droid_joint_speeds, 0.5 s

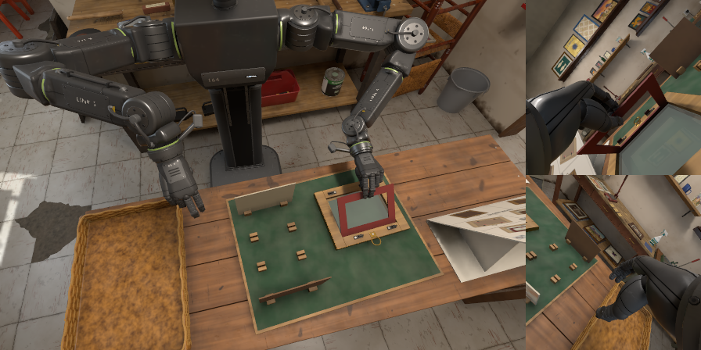R joints 117 45 -104 111 78 -65 56, 535 -119 280, 1 0 -100, 96 26 1, 54, tips 13 5 104, 20 70 106, 5 73 105, -9 34 56, -18 33 50. L joints 81 83 -119 124 -37 -49 115, 511 342 113, 68 7 -73, -73 8 -68, 2, tips 13 -32 105, 19 -47 105, 5 -45 106, -9 -36 47, -19 -35 43. Torso joints 736. Base. Camera 795 1 808, -49 6 -87, 14 99 -1

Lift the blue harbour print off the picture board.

[-0.15, -0.38, -0.05, 0.17, -0.42, -0.12, 0.76, 0.63, 0.000, 0.016, 0.000, 0.000, -0.012, 0.000, 0.000, -0.017, 0.000, 0.000, 0.000, 0.000, 0.000, 0.000, 0.000, -0.02, -0.02, -0.03, -0.01, 0.46, 0.15, -0.27, 0.62, 0.000, 0.028, -0.002, 0.001, -0.027, 0.000, 0.000, -0.030, -0.002, -0.001, 0.003, 0.010, 0.001, 0.005, 0.009, 0.004, 0.000, 0.000, 0.000]
